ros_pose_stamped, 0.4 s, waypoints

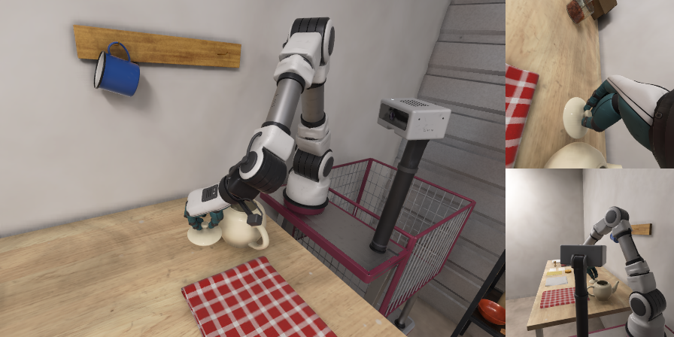R 746 7 108, -24 -40 -89, 86 -50 -1, 12, tips 15 31 125, 21 59 127, 4 57 125, -13 51 122. Camera 991 500 514, -55 -73 -41, -82 56 11
pose: {position: {x: 0.7463, y: 0.0067, z: 0.1078}, orientation: {x: 0.842, y: 0.485, z: -0.208, w: 0.116}}
gripper: {position: 0.0123}
thumb: {thumb_x: 0.0148, thumb_y: 0.0310, thumb_z: 0.1247}
index: {index_x: 0.0211, index_y: 0.0592, index_z: 0.1266}
middle: {middle_x: 0.0039, middle_y: 0.0574, middle_z: 0.1250}
ring: {ring_x: -0.0126, ring_y: 0.0513, ring_z: 0.1220}

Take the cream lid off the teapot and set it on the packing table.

pose: {position: {x: 0.7462, y: 0.0069, z: 0.0455}, orientation: {x: 0.842, y: 0.485, z: -0.206, w: 0.116}}
gripper: {position: 0.0000}
thumb: {thumb_x: 0.0165, thumb_y: 0.0453, thumb_z: 0.1206}
index: {index_x: 0.0202, index_y: 0.0468, index_z: 0.1225}
middle: {middle_x: 0.0039, middle_y: 0.0538, middle_z: 0.1239}
ring: {ring_x: -0.0126, ring_y: 0.0517, ring_z: 0.1220}
